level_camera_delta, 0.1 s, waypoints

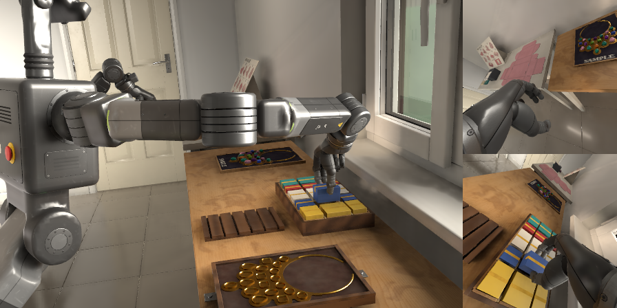R 202 386 996, 0 100 0, -13 0 99, 34, tips 15 22 124, 24 71 125, 7 71 125, -10 43 56, -22 42 51. L -337 294 1580, 0 100 0, -72 0 -70, 47, tips 15 -16 125, 24 -78 125, 6 -78 126, -10 -40 66, -22 -39 59. Base. Camera 466, -2 28 96, 100 8 0

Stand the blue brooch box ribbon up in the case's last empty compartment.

R501502500500500500485t501508499i500496499m500497499r500500500l500500500 L500501501500500500501t500500500i500500500r500500500l500500499 B500500500
